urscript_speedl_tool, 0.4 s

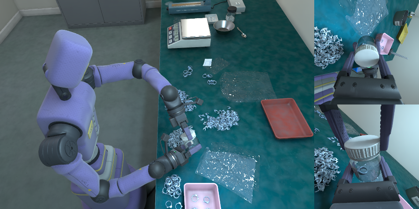R 83 789 437, 84 -2 54, 39 -67 -63, 57. L 59 749 465, 36 75 -56, 16 -64 -75, 55. Camera 881, -6 77 64, 100 8 0

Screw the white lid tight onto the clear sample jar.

speedl(in_tool([0.000, 0.000, 0.001, 0.00, 0.00, 0.00]), a=5) # right
rq_move(77) # right
speedl(in_tool([-0.001, 0.001, 0.001, 0.00, 0.00, 0.48]), a=5) # left
rq_move(84) # left
